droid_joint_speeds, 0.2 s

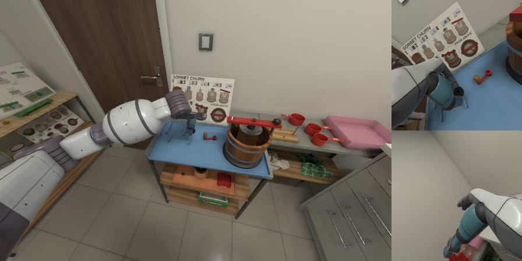R joints 15 37 70 137 56 -62 73, 458 -625 472, 94 29 -19, 34 -89 30, 119, tips 21 -14 152, 30 130 154, 6 130 155. L joints 83 43 -60 115 37 -85 59, 732 125 111, 1 1 -100, -100 2 -1, 14, tips 22 -33 153, 24 -79 155, 9 -55 79. Torso joints 429. Base. Head 10 43. Camera 221 14 588, 72 13 -68, 17 -99 0

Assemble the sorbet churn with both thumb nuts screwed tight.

[0.00, -0.01, 0.00, 0.00, 0.00, 0.00, -0.01, 0.00, 0.000, 0.000, 0.000, 0.000, 0.000, 0.000, 0.000, 0.000, 0.000, 0.21, -0.07, 0.09, 0.06, 0.15, -0.29, 0.05, 1.00, 0.000, 0.000, 0.000, 0.000, 0.000, 0.000, 0.000, 0.000, 0.000, 0.002, 0.000, 0.000, 0.00, 0.00, 0.00]
